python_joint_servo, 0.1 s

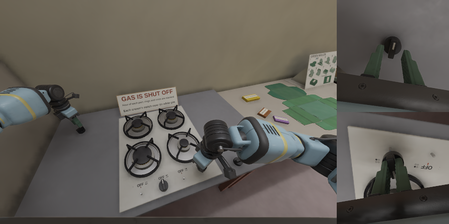R joints 87 40 -82 126 -110 95 46, 360 -141 69, 0 -1 -100, -62 78 -1, 11. L joints 101 49 -92 49 92 -78 -28, 589 511 63, 1 -1 -100, -46 -89 0, 31. Torso joints 453. Base. Head 0 44. Camera 168 0 553, 73 0 -69, 0 -100 0
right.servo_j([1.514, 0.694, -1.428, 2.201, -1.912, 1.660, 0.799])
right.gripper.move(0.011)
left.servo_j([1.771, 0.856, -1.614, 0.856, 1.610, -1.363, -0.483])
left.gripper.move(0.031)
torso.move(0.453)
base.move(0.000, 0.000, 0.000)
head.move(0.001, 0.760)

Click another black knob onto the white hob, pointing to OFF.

right.servo_j([1.483, 0.595, -1.412, 2.215, -1.931, 1.717, 1.138])
right.gripper.move(0.000)
left.servo_j([1.772, 0.857, -1.614, 0.858, 1.610, -1.363, -0.483])
